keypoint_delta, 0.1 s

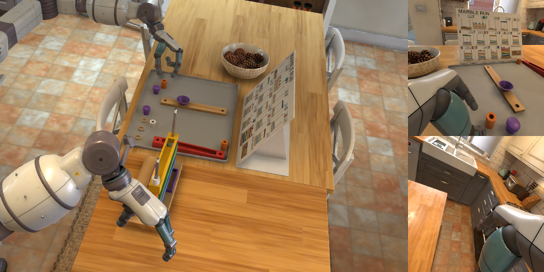R -12 1057 832, 0 100 0, 85 0 -52, 119, tips 21 -14 152, 30 130 154, 6 130 155. L 3 1293 1862, -8 82 -56, -99 0 14, 19, tips 22 -30 153, 23 -86 155, 8 -54 92. Base. Camera 1345, 8 65 75, 99 -12 0

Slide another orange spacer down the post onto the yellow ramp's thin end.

R500500500500501499500501500t500500500 L500505492504500499495500500t500500500i500499500m500500499 B500500500
